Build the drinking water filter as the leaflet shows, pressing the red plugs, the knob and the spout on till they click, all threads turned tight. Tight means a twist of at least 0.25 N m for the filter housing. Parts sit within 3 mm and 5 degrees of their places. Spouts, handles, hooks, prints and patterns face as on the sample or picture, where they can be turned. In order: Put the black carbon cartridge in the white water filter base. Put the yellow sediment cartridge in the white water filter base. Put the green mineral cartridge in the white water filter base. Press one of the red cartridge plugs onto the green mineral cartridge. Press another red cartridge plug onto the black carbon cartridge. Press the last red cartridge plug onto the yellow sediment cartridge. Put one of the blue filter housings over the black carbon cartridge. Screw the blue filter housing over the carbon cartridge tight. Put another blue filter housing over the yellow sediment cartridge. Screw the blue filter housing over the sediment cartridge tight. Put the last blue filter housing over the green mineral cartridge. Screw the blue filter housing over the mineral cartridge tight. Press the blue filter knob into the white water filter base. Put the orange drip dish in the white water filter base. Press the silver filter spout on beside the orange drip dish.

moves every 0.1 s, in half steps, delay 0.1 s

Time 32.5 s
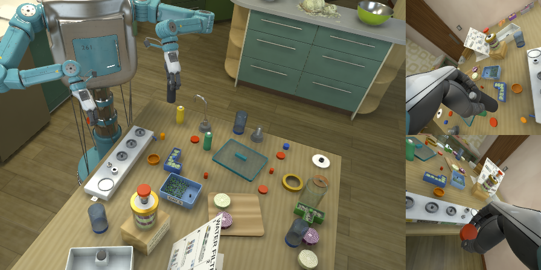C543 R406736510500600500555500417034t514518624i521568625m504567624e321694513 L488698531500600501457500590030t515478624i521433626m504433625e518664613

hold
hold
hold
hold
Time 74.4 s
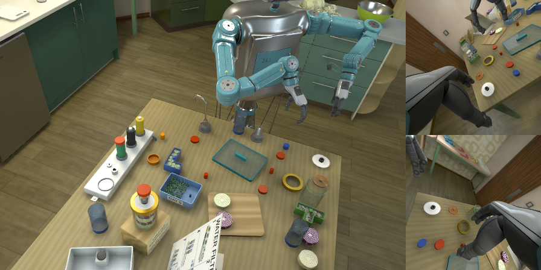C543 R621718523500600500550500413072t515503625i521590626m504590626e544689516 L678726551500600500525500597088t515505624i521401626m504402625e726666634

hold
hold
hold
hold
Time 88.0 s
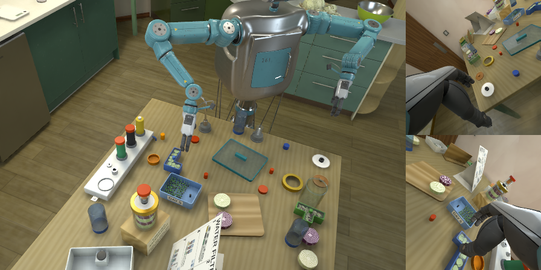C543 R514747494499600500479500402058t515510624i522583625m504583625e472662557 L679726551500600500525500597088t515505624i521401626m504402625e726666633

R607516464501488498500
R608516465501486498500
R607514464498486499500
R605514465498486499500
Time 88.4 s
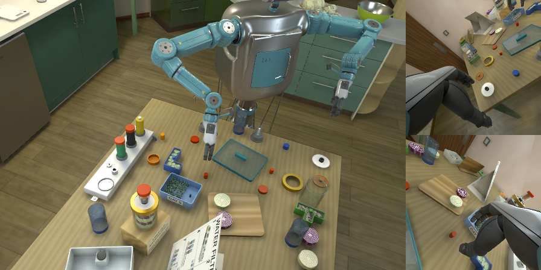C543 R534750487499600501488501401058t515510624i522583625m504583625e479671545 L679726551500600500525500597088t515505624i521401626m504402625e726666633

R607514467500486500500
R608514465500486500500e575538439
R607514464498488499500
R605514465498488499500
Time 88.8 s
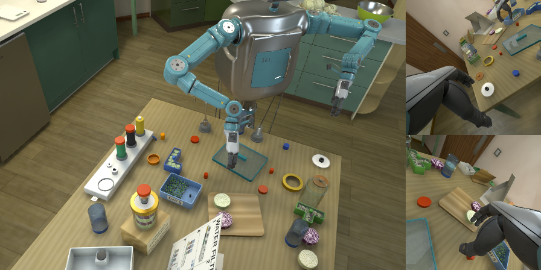C543 R560753479500600501499501400058t515510624i522583625m504583625e498683529 L679726551500600500525500597088t515505624i521401626m504402625e726666633

R606518468500486500500
R605520465500484500500
R599530468498484499500
R588540472498484499500
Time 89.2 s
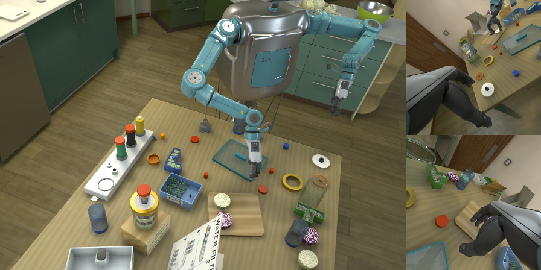C543 R580756473499600501508501400058t515510624i522583625m504583625e512688523 L679726551500600500525500597088t515505624i521401626m504402625e726666633

R563552481498488499500e564524489
R537554488498492499500
R515536494498494499500
hold
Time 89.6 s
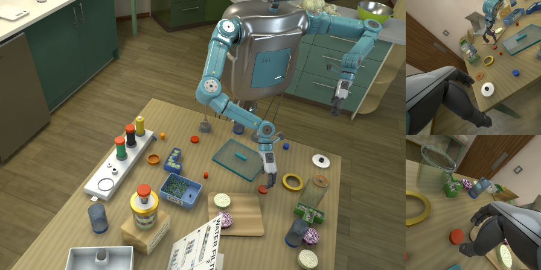C543 R595767468500600500517500402058t515510624i522583625m504583625e527695520 L679726551500600500525500597088t515505624i521401626m504402625e726667633

hold
hold
R500502500
hold
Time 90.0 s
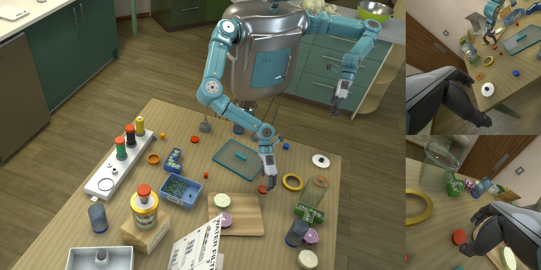C543 R595768468500600500518500402058t515510624i522583625m504583625e527695520 L679726551500600500525500597088t515505624i521401626m504402625e726667633

R500504500m500501500
R500518500
R500538500
R500546500
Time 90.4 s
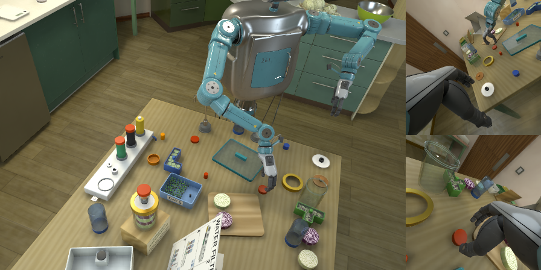C543 R595771468500600500518500402058t515510624i522583625m504583625e528697521 L679726551500600500525500597088t515505624i521401626m504402625e726667633

R500546500
R500538500
R499528502
R500514500
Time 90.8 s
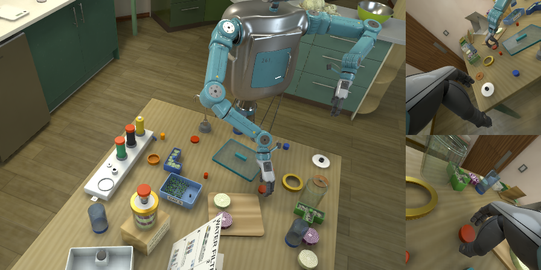C543 R595780468500600500518500402058t515510624i522583625m504583625e531701523 L679726551500600500525500597088t515505624i521401626m504402625e726667633

hold
hold
hold
Rt500506500i500495500m500495500
hold
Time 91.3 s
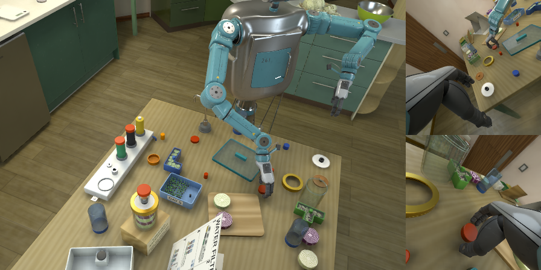C543 R595781468500600500518500402056t515511624i522582625m504582625e531701523 L679726551500600500525500597088t515505624i521401626m504402625e726667633

Ri500495500m500495500
Rt500504500i500495500m500495500
Rt500504500i500495500m500495500
Ri500495500m500496500
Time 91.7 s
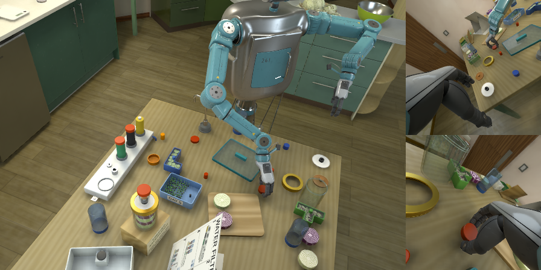C543 R595781468500600500518500402043t515517624i521575625m505575625e531701523 L679726551500600500525500597088t515505624i521401626m504402625e726667633

Rt500503500i500495500m500496500
Rt500504500i500495500m500496500
Rt500499500i500501500m500496500
Rt500501500i500499500m499500500
Rt501508499i499494499m500499500
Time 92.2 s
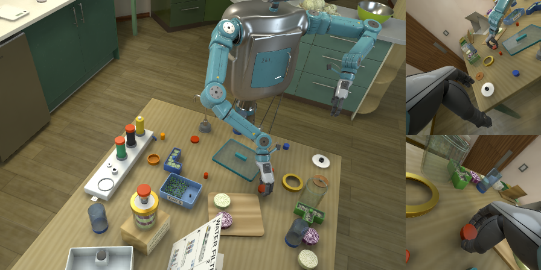C543 R595781468500600500518500402039t515517624i522573626m504571625e531701523 L679726551500600500525500597088t515505624i521401626m504402625e726667633

Rt501516497i499489498m500497499
Ri499491498m500496499
Ri500490498m500495499
hold
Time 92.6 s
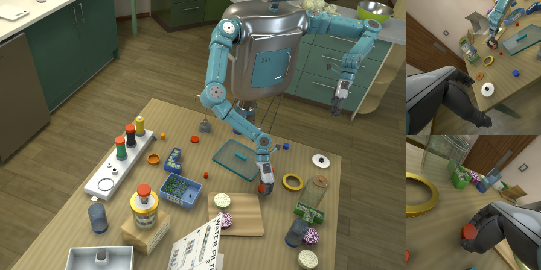C543 R595781468500600500518500402036t515520624i521571625m504572625e531701523 L679726551500600500525500597088t515505624i521401626m504402625e726667633

hold
R500470500
R496438502e475466486
R482414507t501515497i499489497m500494498
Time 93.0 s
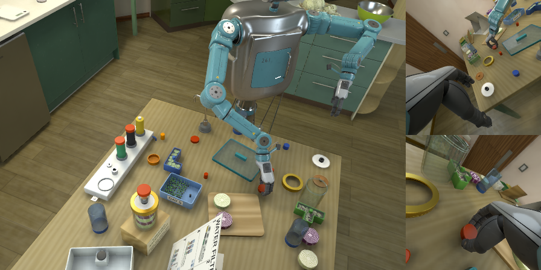C543 R595777468500600500518500402036t515520624i522571625m504571625e528698521 L679726551500600500525500597088t515505624i521401626m504402625e726667633

R464408517502502501500t501516497i499488497
R442416529502508501500t501518497
R425432535500514500500t501520496i499487497m501494498
R413452541501518498500
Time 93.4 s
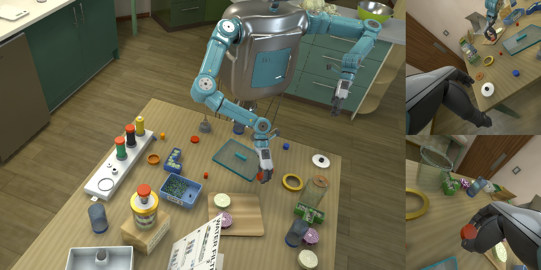C543 R586759472500600500514500401035t515520624i522571625m504571625e513689522 L679726551500600500525500597088t515505624i521401626m504402625e726666633

R406466546503520500500
R402474548502518501500e421466537
R400478547502518501500e421460543
R400482547502518501500
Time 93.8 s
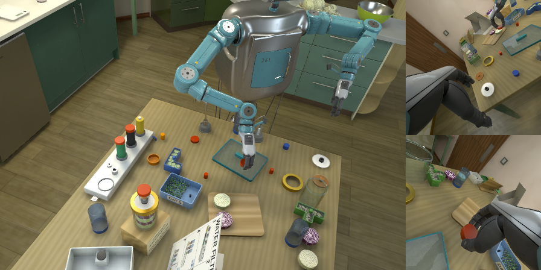C543 R566751482500600500501500400035t515520624i522571625m504571625e496682530 L679726551500600500525500597088t515505624i521401626m504402625e726666634

R401482550502516501500
R402482548500516500500
R402480548500516500500
R403480546502516501500
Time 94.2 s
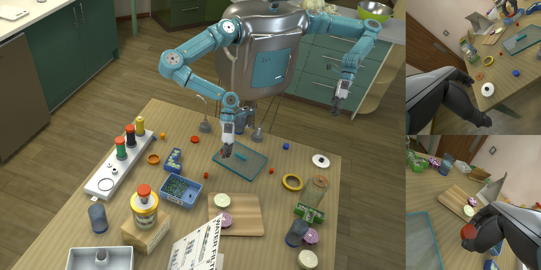C543 R547748491500600500490500400035t515520624i522571625m504571625e484675540 L679726551500600500525500597088t515505624i521401626m504402625e726666633

R403480546502518501500
R402480548500518500500
R402482548500516500500
R402482548502516501500e472440585
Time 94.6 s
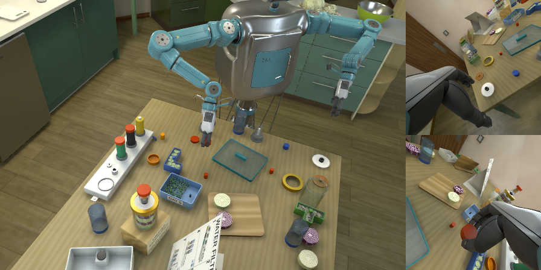C543 R524743502500600500476500403035t515520624i522571625m504571625e471659560 L679726551500600500525500597088t515505624i521401626m504402625e726666633

R403480546502516501500
R403480546500516500500
R402480548500516500500
R402480548502518501500
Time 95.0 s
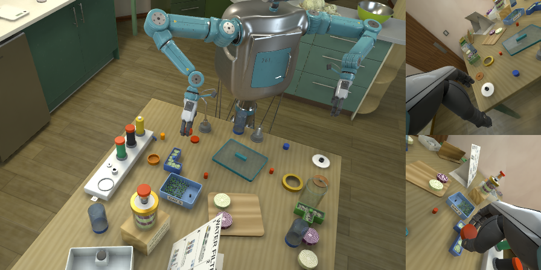C543 R503739512500600500465500406035t515520624i522571625m504571625e468646579 L679726551500600500525500597088t515505624i521401626m504402625e726666633

R400480547502518501500
R400482547502516501500
R402482548500516500500
R402482548500518500500
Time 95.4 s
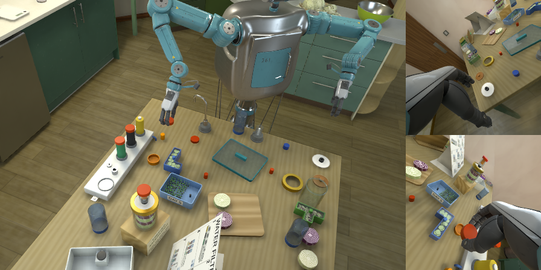C543 R484735521500600500455500411035t515520624i522571625m504571625e470637590 L679726551500600500525500597088t515505624i521401626m504402625e726666633

R402482548500518500500
R403486546500520500500
R407494544502522501500
R425510535502518501500
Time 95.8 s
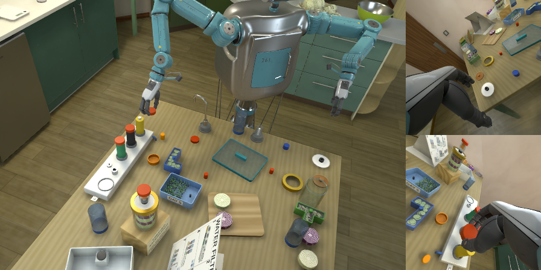C543 R463731531500600500443500418035t515520624i522571625m504571625e474630601 L679726551500600500525500597088t515505624i521401626m504402625e726666633

R446524527500512500500
R472520514
hold
hold
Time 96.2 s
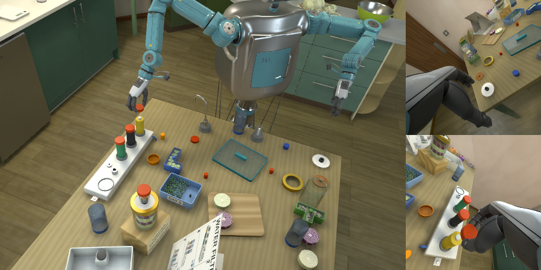C543 R451735537500600500436501423035t515520624i522571625m504571625e474632603 L678726551500600500525500597088t515505624i521401626m504402625e726666633

hold
hold
hold
R500500500
hold
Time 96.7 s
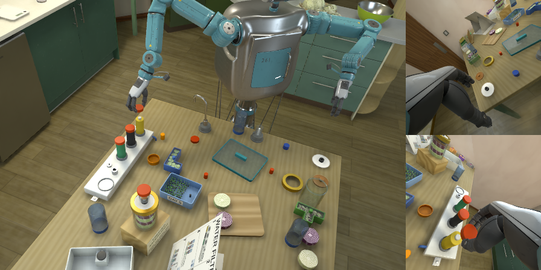C543 R451735537500600500436500423035t515520624i522571625m504571625e474632603 L679726551500600500525500597088t515505624i521401626m504402625e726666633

hold
R501514498499500502500
R501530498
R502538497497500500500
R500536497498500503500
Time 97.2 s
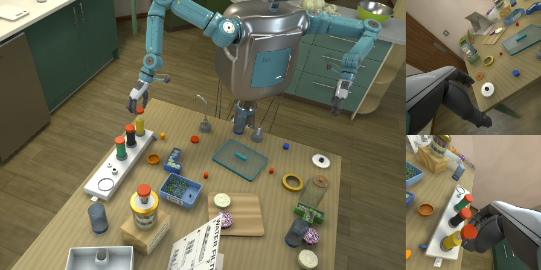C543 R451740537499600499436499423035t515520624i522571625m504571625e472638604 L679726551500600500525500597088t515505624i521401626m504402625e726666633

R501534498
R501532498499500502500
R501528498
R501522498
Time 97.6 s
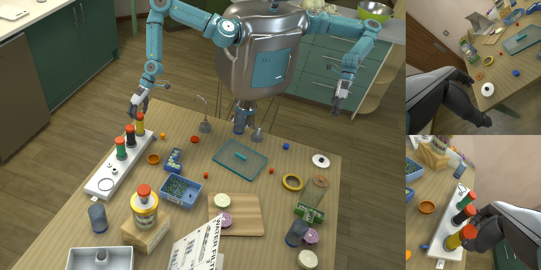C543 R452747536498600498436497423035t515520624i522571625m504571625e470646605 L679726551500600500525500597088t515505624i521401626m504402625e726666633

R500514500
hold
hold
hold
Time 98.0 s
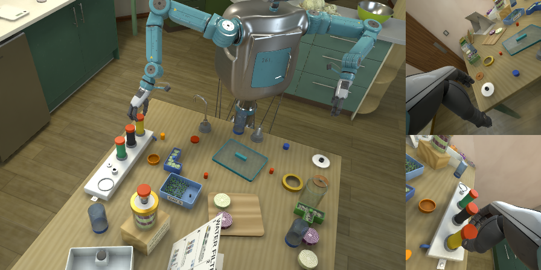C543 R452748536498600498436497423035t515520624i521570625m504571625e469647605 L679726551500600500525500597088t515505624i521401626m504402625e726666633

R500508500t501524494i499484496m500492498
R499514502t503536487i499476492m500487495
R499518502t504539485i499475491m501486495
R499522502t505540485i498474491m501485495
R497526500i498474491m501486496
